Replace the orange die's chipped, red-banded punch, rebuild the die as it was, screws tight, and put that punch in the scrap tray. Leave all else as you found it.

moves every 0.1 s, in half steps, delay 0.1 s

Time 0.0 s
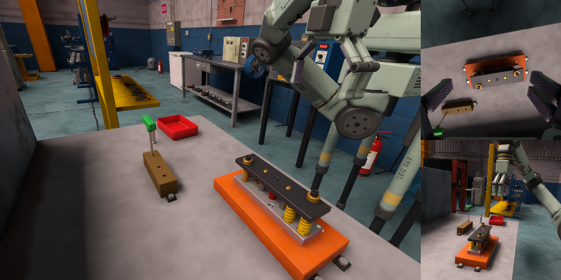C527 R553521350500600500534500406120e548503429

hold
R500494500
R500484500e500484500
R500474500e498472501
R500474500e499472503
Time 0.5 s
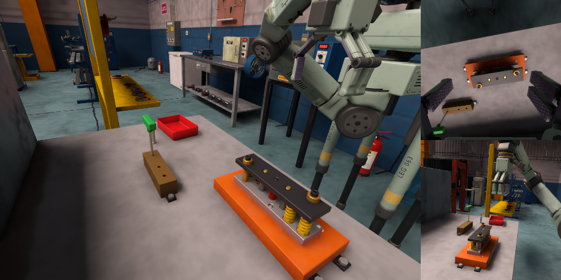C527 R553518350500600500534500406120e548502429

R500488500
hold
hold
hold
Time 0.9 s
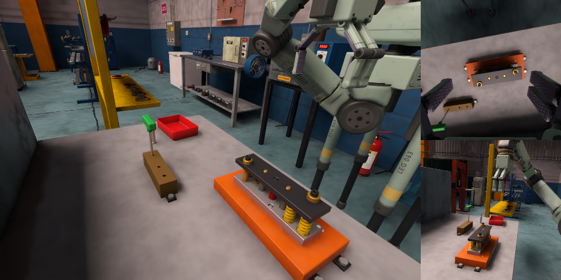C527 R553516350500600500534500406120e548498429

B500500499
B504500492
B510500479
B517501464
B523501450
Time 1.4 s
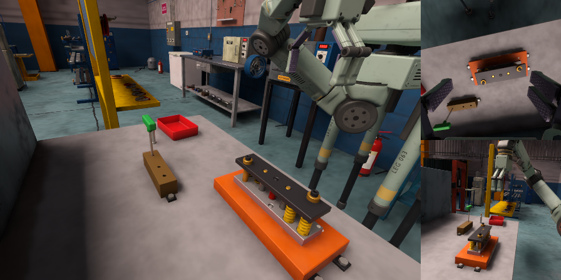C527 R548516354500600501530501405120e546498431

B528500440
B531500434
B532500431
B532500431
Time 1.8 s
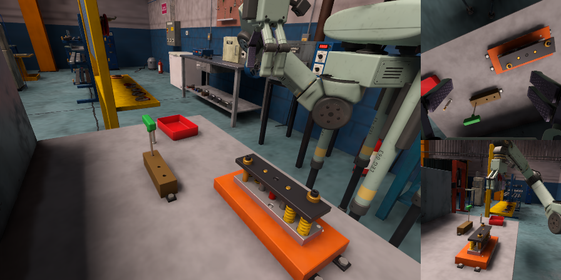C527 R525516374500600500512500401120e538498449

B530500437
B526500444
B520500457
B513500470
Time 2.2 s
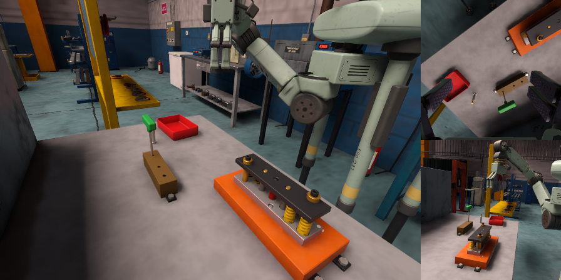C527 R506516397501600500494500400120e533498470

B507500484
hold
hold
hold
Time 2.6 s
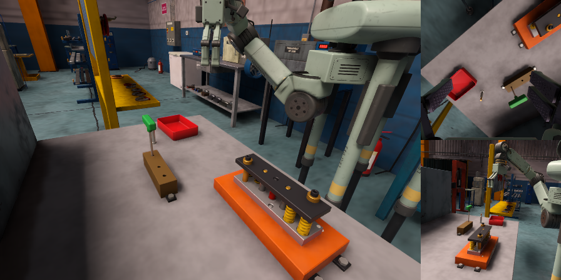C527 R503516403500600500490500401120e532498477

hold
R488508496500522500472
R475516487500550500500e503488491
R456526476500578500500e490494482
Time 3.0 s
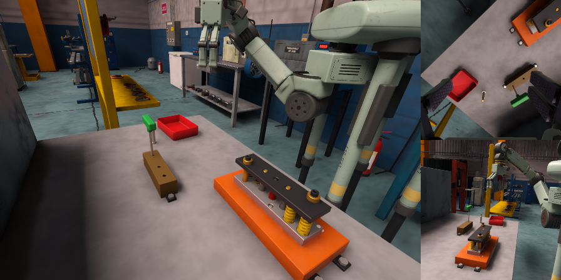C527 R501517402500600501479501402118e532498476

R439536469500600500500e476502472
R430544466500612500500e469506468
R427546465498616501500e462512466
R427546463499616503500e444538464
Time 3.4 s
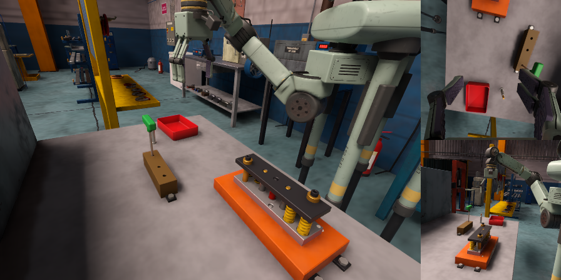C527 R490524397501600501425501434092e528497471

R427546463499614503500e449534460
R424548462500614500500e456530456
R425546464500614500500e464518453
R429544464499612503500e467518456
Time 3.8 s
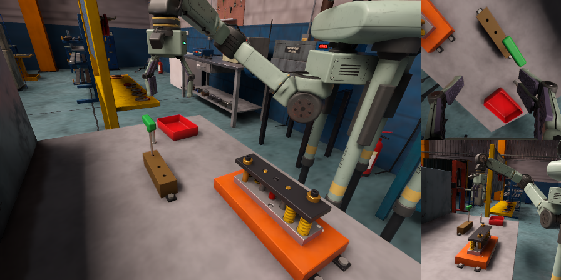C527 R473535388501600501403501523092e518503462

R432542466499610503500e469522457
R447534473499590503500e476518464
R465522484501560502500
R483508493501534502500
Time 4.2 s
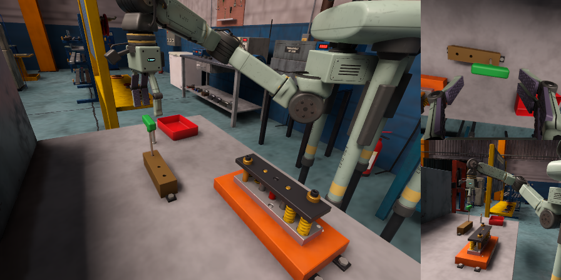C527 R460543382501600500442500581092e511507452

hold
R500500500
hold
R500502500
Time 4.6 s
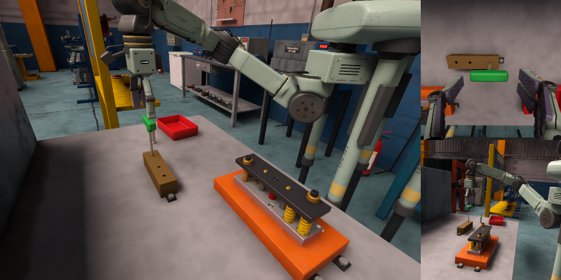C527 R459543381500600500450500586092e511507450

R502508499
R506518498498500501500
R506534498
R506546498
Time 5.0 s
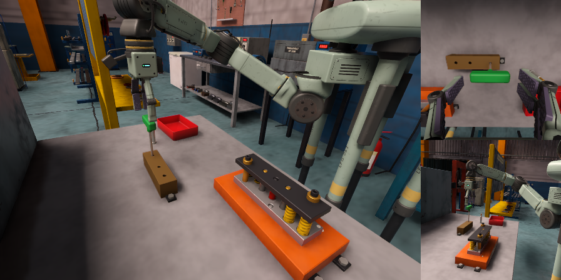C527 R460546381500600500450500586092e511508452

R502546499
R500538500
R500528500
R500520500
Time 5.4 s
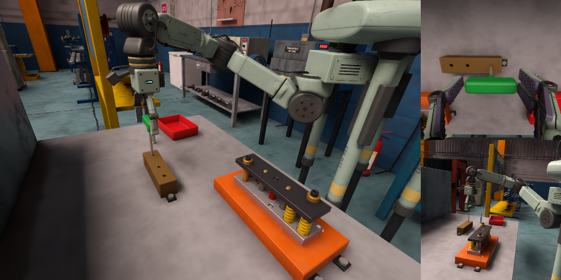C527 R460555381500600500450500586092e510511454

R500510500
hold
hold
R500500500500500500470
hold
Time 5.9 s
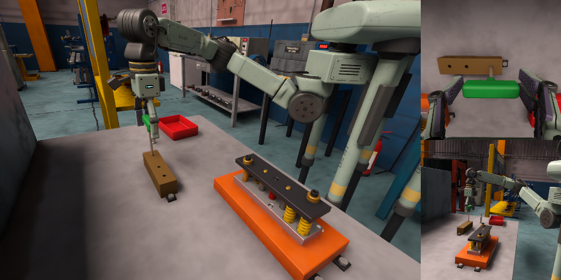C527 R460557381500600500449500586092e509512455

hold
hold
hold
hold
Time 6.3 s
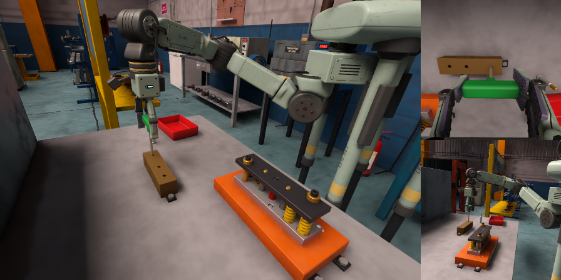C527 R460557381500600500449500586075e509512455

hold
hold
R500498500
R500488500
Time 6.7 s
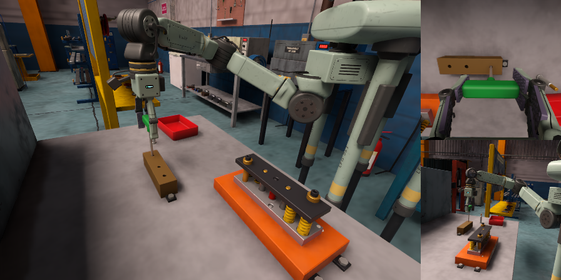C527 R460557381500600500449500586074e509512455

R500472500
R502456499
R502448499
R500446500
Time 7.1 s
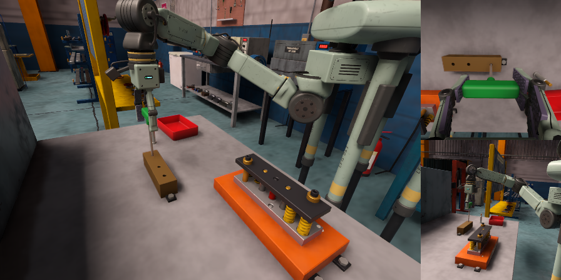C527 R460550381500600500449500586074e510510454

R504450499
R518454490500502500500
R536458476500504500500
R559464462500508500500e500494487
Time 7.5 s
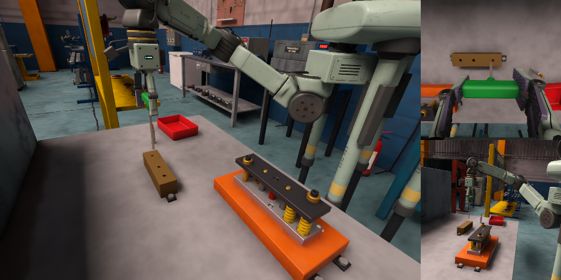C527 R463540379500600499450501587074e512506451

R577466452500510500500e498496486
R585472445500514500500e503488482
R587476444501518497500e498492475
R592478440499520498500e497492472
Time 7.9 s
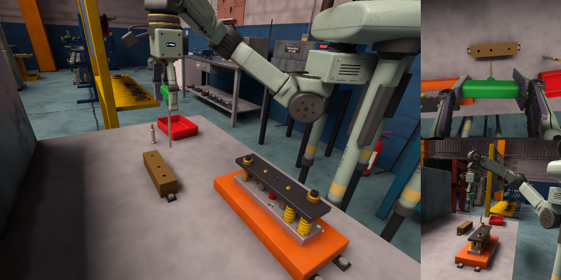C527 R479533369499600500458500591074e513503448

R590482441499522498500e495496466
R591484443499526498500e496496461
R591484443499530498500e491500454
R591484443499532498500e494494449
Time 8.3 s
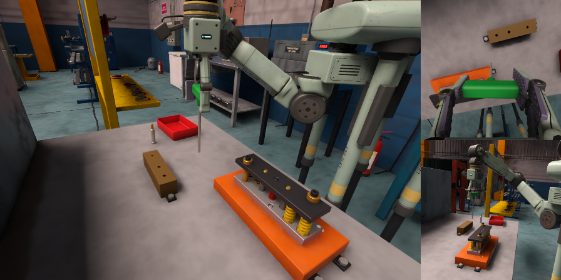C527 R498529357499600500475500597074e512502441

R590486441499532498500e496496444
R592488440499532498500e501494439
R590490441500528500500e502498434
R589490443500524500500e503496432
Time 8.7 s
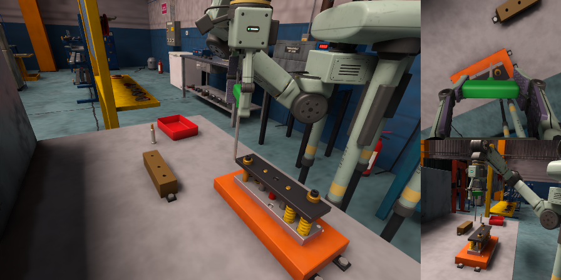C527 R518526344500600500498500600074e511500429

R591490443499524498500e505498427
R591490443499520498500e510498423
R590490441499516498500e522490427
R581492446500512500500e527484436
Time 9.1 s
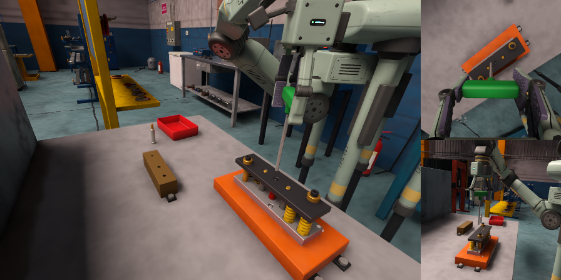C527 R537524332500600500514500599074e513500413

R570494456498510501500e524492444
R551496469497508499500e515500457
R531498479e510502472
R515498489e504500486
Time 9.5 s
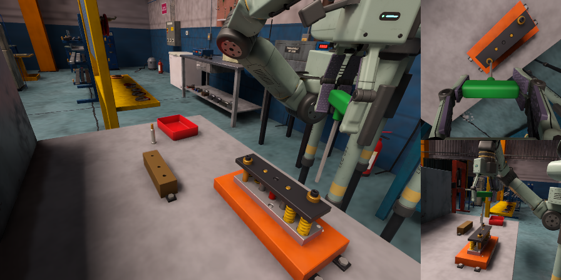C527 R551523324500600500521500598074e518498401

R505500496500500500500e501500496
R500500500
hold
hold
R492506502500520500500e496500508
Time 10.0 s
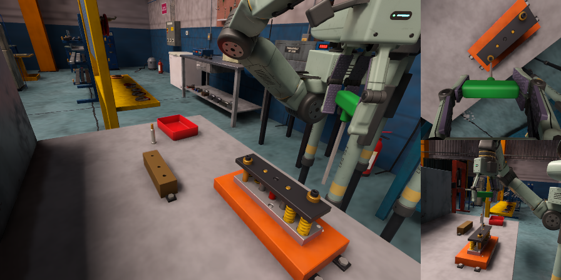C527 R552523323500600500521500598074e519498399

R488514502500540500500e494502513
R488520502500542500500e494502513
R492520501500532500500e495502510
R496518501500518500500
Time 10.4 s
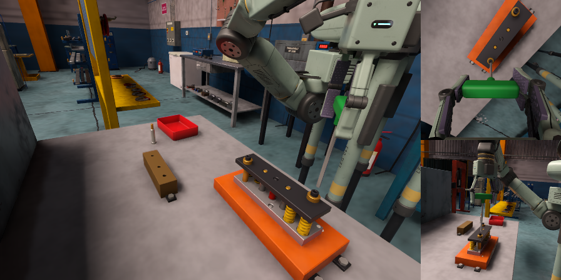C527 R550526323500600500541500591074e518498401

R500514500
hold
hold
hold
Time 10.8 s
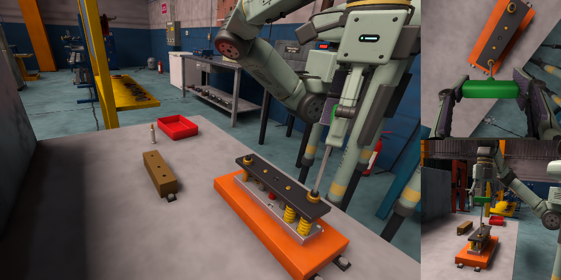C527 R550529323500600500549500587074e517498402

R500500500500486500500
R500500500500464500500
R500500500500432500500
R500500500500404500500e483540474
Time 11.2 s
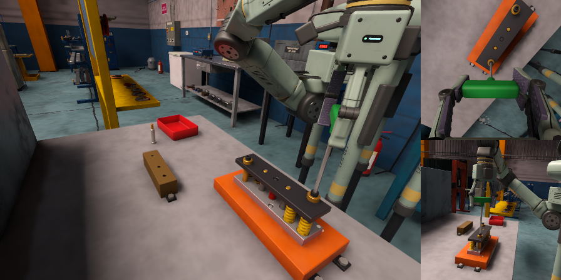C527 R550529323500600500538501593074e516500401

R500500500500392500500
R500500500500388500500
R501500502500388500500
R501500502500386500500e495516491
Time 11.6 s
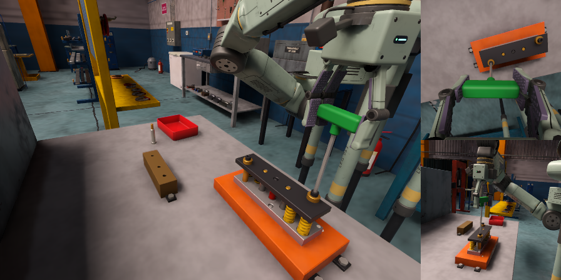C527 R550529323500600500464500593074e513508396

R500500500500386500500e500500500
R500500500500388500500e501498502
R500500500500386500500e501498502
R500500500500386500500e501498502
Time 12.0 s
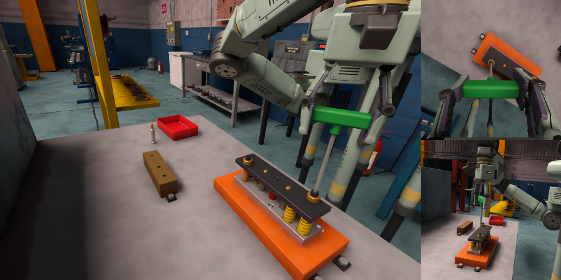C527 R550529323500600499406501535074e513510394

R500500500500386500500e500500500
R500500500501388502500e500500500
R500500500501386502500e500500500
R500500500500386500500e501498502
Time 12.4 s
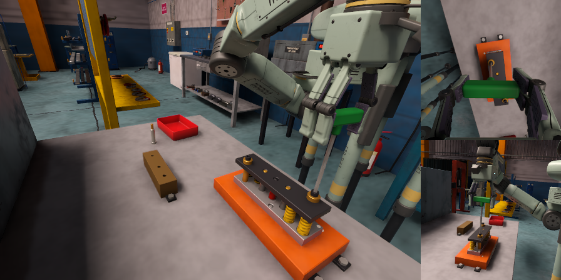C527 R550529323501600500411500455074e513510394

R500500500500388500500e501498502
R501500502500388500500e501498502
R501500502501386502500e500500500
R500500500500388500500e500500500
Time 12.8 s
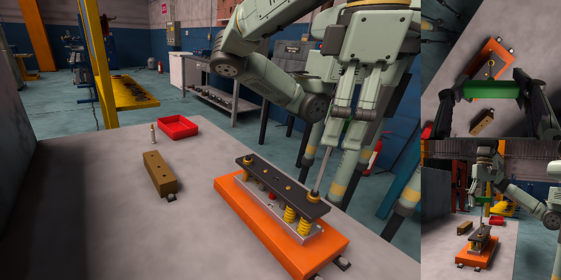C527 R550529323500600500475500403074e513509394

R498500501500386500500e502498499
R500500500500388500500e503498501
R500500500501386502500e502498499
R500500500501388502500e500498500
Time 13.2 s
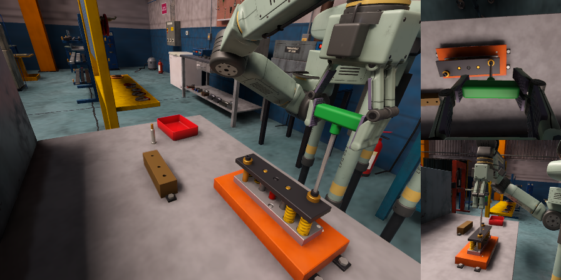C527 R550528323500600500554500416074e513509395

R500500500500386500500e498500501
R498500501500386500500e500500500
R500500500500396500500e500500500
R500500500500408500500e500500500
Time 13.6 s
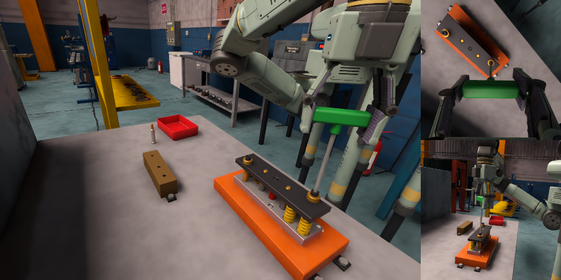C527 R550528323500600500596500474074e513509395

R500500500500442500500
hold
hold
hold
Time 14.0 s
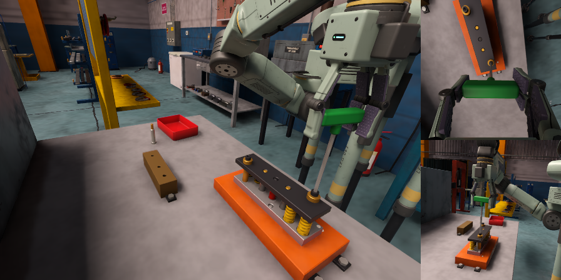C527 R550528323500600500596500528074e513509394

R500500500500506500500
R500498500500510500500
R500486500500508500500
R501474502500504500500e513476506
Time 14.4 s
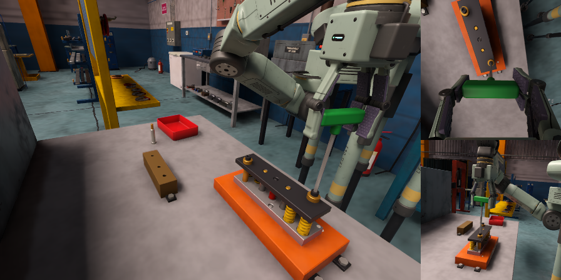C527 R550528323500600500597500524074e513509395

R497474505500508500500e511474513
R493480511500520500500e506478517
R488490514500546500500e502478527
R485494518500574500500
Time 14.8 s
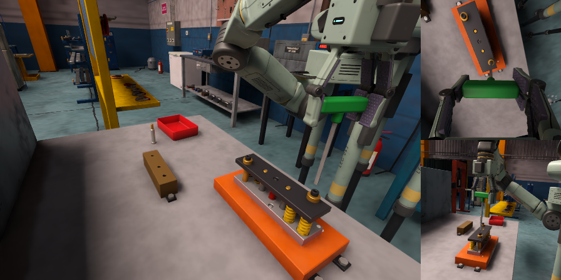C527 R549524324500600500599500516074e515504397

R485496518500594500500
R485498518500606500500
R485500518500610500500e502484533
R483498518499612498500e495498525
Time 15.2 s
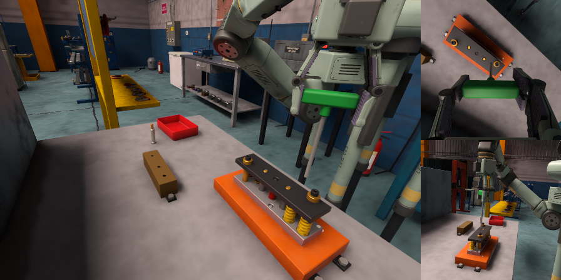C527 R546523328499600500588501453074e517498405

R485500518499612498500e492502521
R485500518500612500500e494500521
R485498520500610500500e494500521
R485498520500612500500e495500523
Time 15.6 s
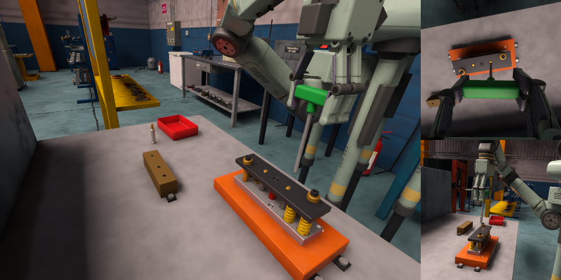C527 R542523332500600500524500403074e515497410

R485500518500614500500e497500522
R485500518500614500500e497500522
R485500518499612498500e497500522
R485500518499610498500e497500522
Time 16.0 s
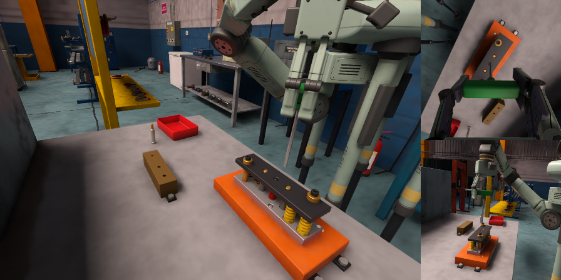C527 R539523336499600500445499417074e515497415

R485500518500612500500e499500521
R485498520500614500500e499500521
R485498520500614500500e499500521
R483500518499614498500e499500521
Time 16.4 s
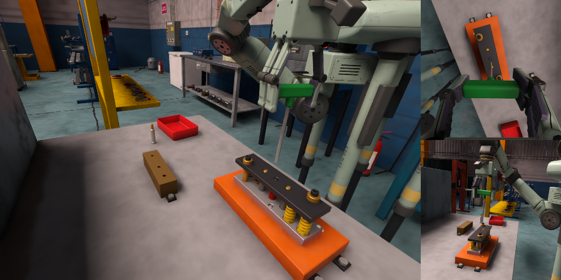C527 R536523340499600500401499484074e514497420

R483500518499614498500e499500521
R485500518500614500500e499500521
R485500518500612500500e501498521
R485500518500614500500e501498523
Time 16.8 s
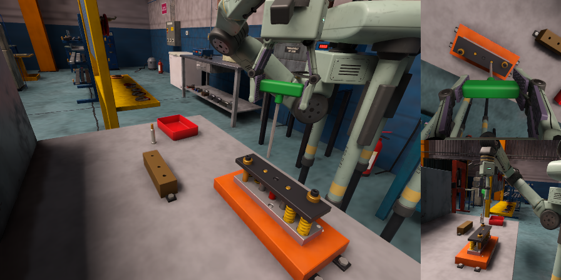C527 R532523343500600499422500562074e514497425

R485500520499612498500e501500521
R485500520499612498500e499502521
R483500518499606498500e501500521
R485500518502600499500e502498520
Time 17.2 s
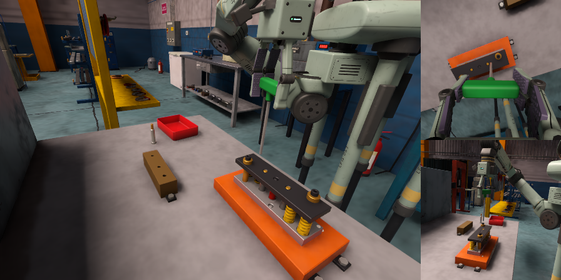C527 R529523347500600499493501600074e514497430

R487500517502576499500e502498518
R488500514500546500500e501500516
R492500509500522500500e500502513
R497500503
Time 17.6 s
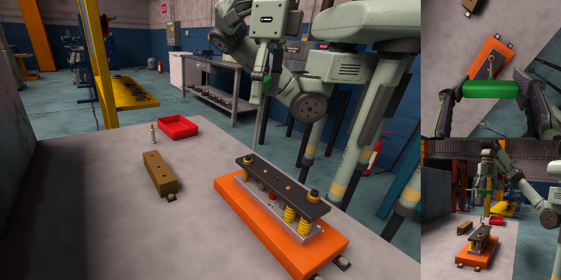C527 R526523351500600500547500588074e514497434

hold
hold
hold
R497508503500498500500
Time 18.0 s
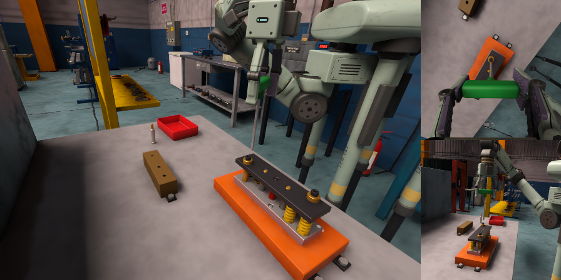C527 R525523351500600500550500586074e514497434

R493518504500494500500
R493522504
R494520502498496501500
R498516501
